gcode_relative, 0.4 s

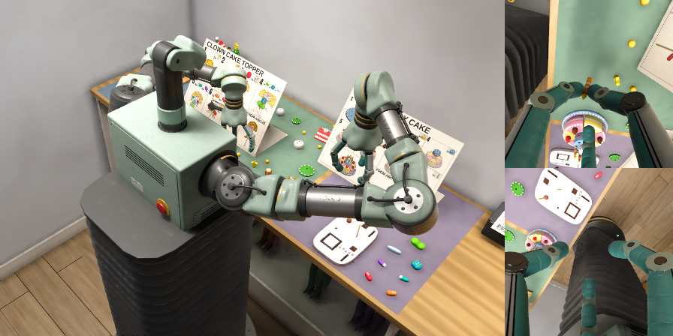R 331 -329 1172, 0 0 -100, -100 -5 0, 53, tips 0 -35 147, 30 17 147, -30 18 146. L 397 163 917, -2 -6 -100, 73 68 -6, 41, tips 0 7 146, 11 -9 149, -56 -33 147. Base. Camera -528 -752 2018, 54 49 -68, 70 -72 4

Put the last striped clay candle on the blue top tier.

T1 G91 G1 X0.1 Y-0.5 Z-0.2 A0.0 B0.0 C0.0 S53.1
T2 G91 G1 X13.9 Y-108.9 Z7.7 A-0.8 B2.6 C16.0 S26.6
